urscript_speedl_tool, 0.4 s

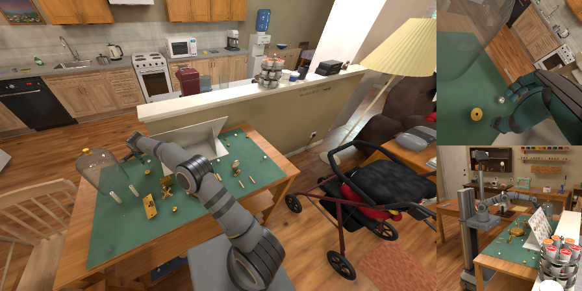R -398 567 500, 0 100 0, -66 1 75, 39, tips 13 13 105, 18 65 105, 3 65 105. Base. Camera 710, 0 68 73, 100 0 0

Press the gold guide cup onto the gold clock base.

speedl(in_tool([0.000, 0.000, 0.129, 0.00, 0.00, 0.00]), a=5)
rq_move(130)
set_thumb([0.000, 0.000, 0.000])
set_index([0.000, 0.000, 0.000])
set_middle([0.000, 0.000, 0.000])
set_base([0.000, 0.000, 0.000])
